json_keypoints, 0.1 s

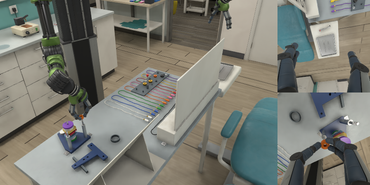R 538 -257 156, 0 -1 -100, -8 -100 1, 13, tips 0 -15 145, 12 13 145, -12 17 146. L 472 758 395, -1 0 -100, -99 -10 1, 126, tips 0 75 145, 12 -74 147, -12 -74 147. Base. Camera 1492 -518 909, -71 44 -55, 55 83 -3
{"right": {"points": [538.0, -255.7, 276.4, 539.0, -240.4, 156.2, 536.3, -272.9, 156.5], "thumb": [0.0, -14.7, 144.7], "index": [11.5, 13.1, 145.3], "middle": [-11.5, 16.9, 145.8]}, "left": {"points": [472.9, 758.5, 514.6, 399.5, 750.4, 395.0, 544.8, 765.5, 394.1], "thumb": [0.0, 75.2, 145.4], "index": [11.5, -74.1, 146.5], "middle": [-11.5, -74.1, 146.5]}, "base": [0.0, 0.0, 0.000]}

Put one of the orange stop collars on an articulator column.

{"right": {"points": [539.6, -252.4, 271.2, 540.0, -245.7, 151.0, 538.3, -265.7, 151.6], "thumb": [0.0, -5.0, 141.3], "index": [11.5, 7.3, 143.6], "middle": [-11.5, 6.5, 142.1]}, "left": {"points": [473.1, 758.5, 514.5, 399.7, 750.4, 395.0, 545.0, 765.5, 394.0]}, "base": [0.1, 0.0, 0.000]}
